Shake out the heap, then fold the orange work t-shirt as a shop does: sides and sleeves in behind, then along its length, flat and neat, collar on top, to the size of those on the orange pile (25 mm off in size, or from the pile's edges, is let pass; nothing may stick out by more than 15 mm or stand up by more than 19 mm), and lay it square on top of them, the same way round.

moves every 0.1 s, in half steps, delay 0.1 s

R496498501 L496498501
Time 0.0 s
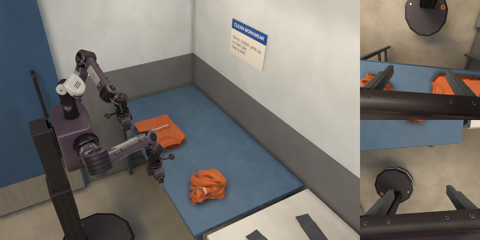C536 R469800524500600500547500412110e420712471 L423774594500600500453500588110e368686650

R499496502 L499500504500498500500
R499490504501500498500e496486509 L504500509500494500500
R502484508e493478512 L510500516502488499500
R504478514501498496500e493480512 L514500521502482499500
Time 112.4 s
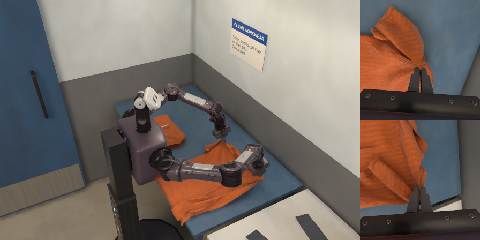C536 R615832572529590533584460537003e553749489 L571834647526596510584472546003e484746662

R491452498497498503500 L500444508499498488500
R494458500499498502500 L500454506499500490500
R494468500499500502500 L499464504500500492500
R495478497 L499474502500500494500
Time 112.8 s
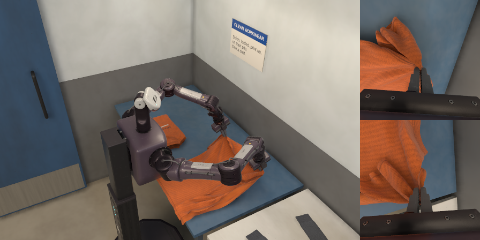C536 R614821572526591532584462538003e552745489 L571822649534593510581465547003e479741666

R496488499 L499488502
R498494501 L498496501
hold
hold
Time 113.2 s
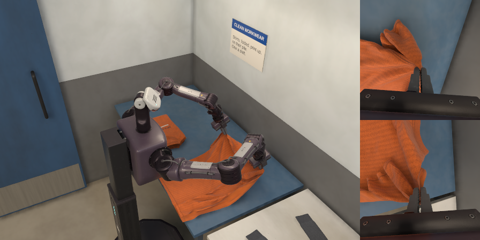C536 R614819571526591532585463538003e552744489 L572819649537592510580463547003e477740667

hold
hold
hold
hold
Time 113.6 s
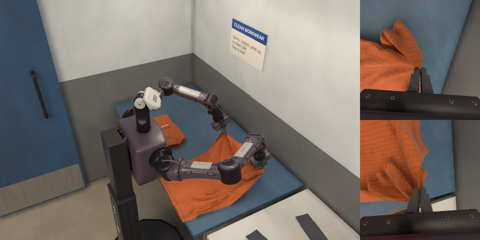C536 R614819571526591532585463538003e552744489 L572819649537593510580463547003e477740667

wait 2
R489488499501500502500 L490490501
R479478497 L479478499498500499500
R468464496501498504500e493482496 L468464498494500500500
R459454494500498506500 L458456497492500500500
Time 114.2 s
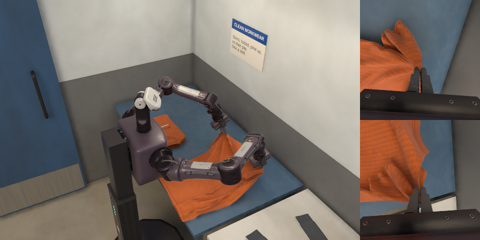C536 R612817571525591532585464538003e551744488 L570817649537592510580463547003e475739668

R453446494500498506500 L450448497490502501500
R447442493502498506500 L447440495490502501500e457476517
R446438491502498508500 L445438496490502503500
R446438491500498508500 L445438494490502503500
